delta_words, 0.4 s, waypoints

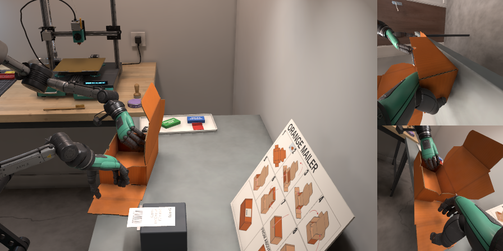R -235 667 1041, 10 99 5, 65 -11 75, 56, tips 15 12 124, 21 82 125, 4 83 125, -12 82 122, -28 85 109. L -161 688 1335, 76 65 2, 8 -13 99, 3, tips 15 -35 124, 22 -54 125, 5 -53 123, -12 -52 120, -28 -52 109. Base. Camera 1571, 0 41 91, 100 1 0

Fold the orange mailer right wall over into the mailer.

R left 69 up 5 tipaway 6 cw 33 tipright 8 open 1t500499500i500500500m500500500l500500500 L left 1 down 15 cw 1 tipright 1 close 3t505463480i497521490m500506496r500502499l500500501 B500500500
